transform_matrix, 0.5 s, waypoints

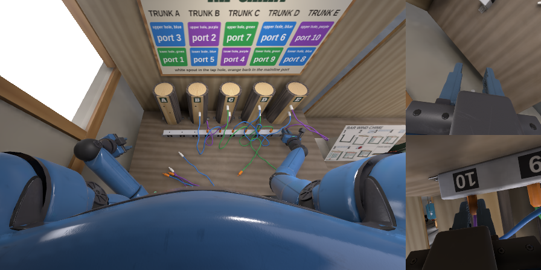R 562 -571 918, 86 -14 -49, 16 99 0, 15. L 374 381 1120, 49 1 -87, -74 -53 -42, 36. Base. Head 0 62. Camera 96 -1 1738, 47 0 -88, 0 -100 0
right matrix: -0.483 0.163 0.860 0.562 0.081 0.987 -0.141 -0.571 -0.872 0.001 -0.490 0.918; gripper: 0.015
left matrix: 0.465 -0.740 0.486 0.374 -0.849 -0.528 0.010 0.381 0.250 -0.417 -0.874 1.120; gripper: 0.036
base: 0.000 0.000 0.000
head: 0.000 1.081

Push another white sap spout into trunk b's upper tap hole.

right matrix: -0.482 0.162 0.861 0.546 0.077 0.987 -0.143 -0.568 -0.873 -0.002 -0.488 0.922; gripper: 0.033
left matrix: 0.511 -0.714 0.479 0.372 -0.817 -0.577 0.011 0.375 0.268 -0.397 -0.878 1.114
